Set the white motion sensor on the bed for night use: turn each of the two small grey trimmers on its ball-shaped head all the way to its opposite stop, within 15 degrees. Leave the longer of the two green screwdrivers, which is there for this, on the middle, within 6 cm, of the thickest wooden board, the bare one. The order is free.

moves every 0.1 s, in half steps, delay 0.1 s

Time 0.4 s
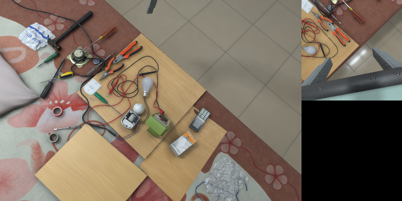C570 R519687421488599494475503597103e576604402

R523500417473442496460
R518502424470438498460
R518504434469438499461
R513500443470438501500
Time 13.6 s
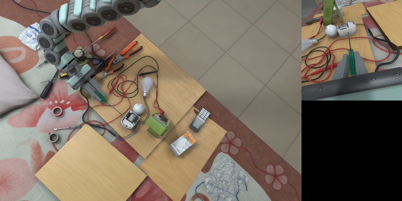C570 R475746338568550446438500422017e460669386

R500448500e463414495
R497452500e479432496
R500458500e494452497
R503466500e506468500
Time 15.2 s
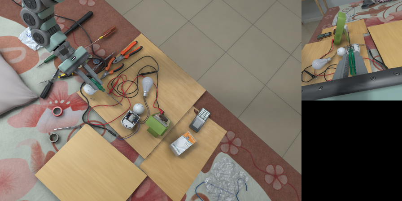C570 R475712338568550446437500422017e455630386

R500464500e503464500
R500464500e503464500
R500462500e501462499
R500460500e500460500
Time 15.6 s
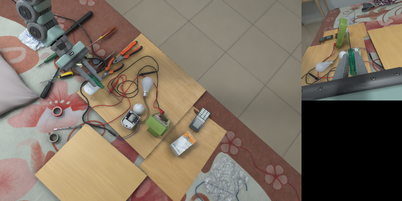C570 R475704338568550446437500422017e455622386

R500462500e503462500
R500464500e504466501
R500462500e500460500
R500462500e500462500
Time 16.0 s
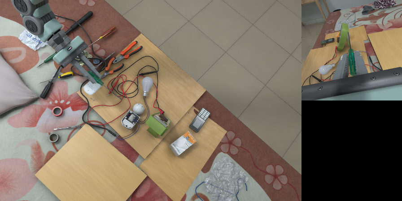C570 R475696338568550446437500422017e455614386

R500464500e504466501
R500462500e503462500
R500462500e503462500
R499460499e501462499
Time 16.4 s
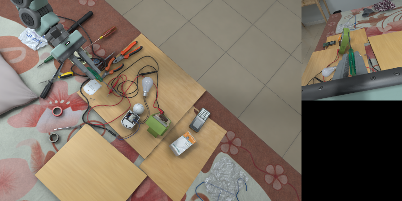C570 R475688338568550446437500422017e455606386

R501462501e501462501
R501462501e501464501
R500464500e503464500
R501466499e508472500
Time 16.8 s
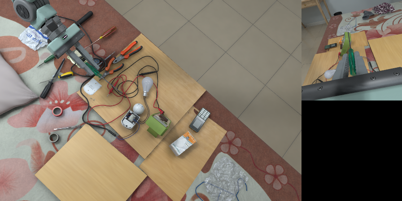C570 R475680338568550446437500422017e455598386

R500472500e540506505
R501482501e538514506
R503492500e518504504
R496496499e500496503
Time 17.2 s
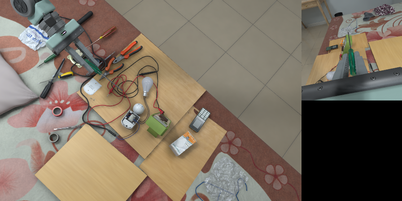C570 R476675338568550446438500422017e460597386

Re497496500
Re500498500
hold
hold
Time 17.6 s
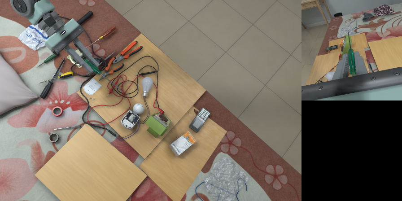C570 R475675338568550446437500422017e460597386

hold
Re501498501
Re503500500
Re507504501
R500502500501500501500
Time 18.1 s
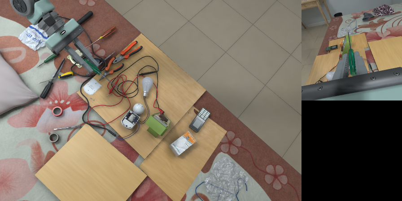C570 R475675338568550446437500422017e460597386

R500504503503502500500e511510505
R503506503e504502504
R496502502501502501500e510508504
R501506501501502501500e523520505
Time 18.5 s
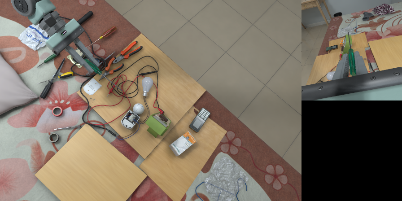C570 R475675338567550446437501422017e462599387

R506504500503504500500e526522508
R501504501503504500500e526520508
R503506503504506501500e531522508
R504512504504510501500
